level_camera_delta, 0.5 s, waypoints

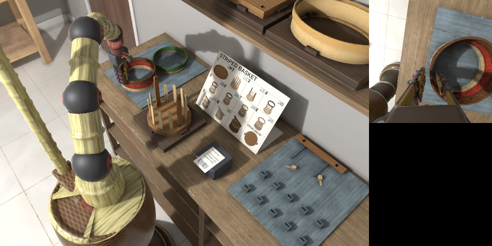R -348 1131 1256, 1 100 0, 58 0 81, 30. Base. Camera 1223, -2 77 64, 100 3 0

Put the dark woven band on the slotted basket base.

R500508500500501501470 B501500500
